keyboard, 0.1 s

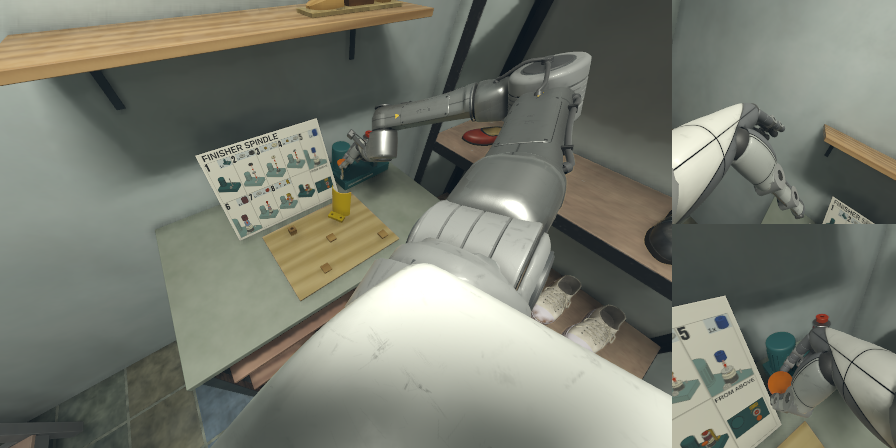R 29 516 720, -59 79 18, 29 1 96, 20, tips 14 25 134, 17 74 135, 7 48 68, -11 46 60. L -424 115 110, 8 43 90, 95 23 -20, 104, tips 9 10 133, 25 -112 135, 6 -113 135, -11 -113 131. Base. Head -53 50. Camera 676, 0 77 64, 100 0 0

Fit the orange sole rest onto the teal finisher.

R> d17 r3 w16 e3 x15
